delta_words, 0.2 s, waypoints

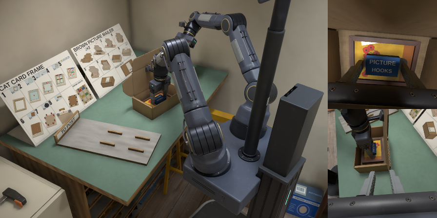R 70 725 1505, -48 71 -51, -73 0 69, 30. L -27 879 1320, -7 100 6, 68 0 73, 83. Base. Camera 1803, 0 58 81, 100 0 0

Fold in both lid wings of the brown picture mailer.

R right 0 L up 20 near 1 B500500500
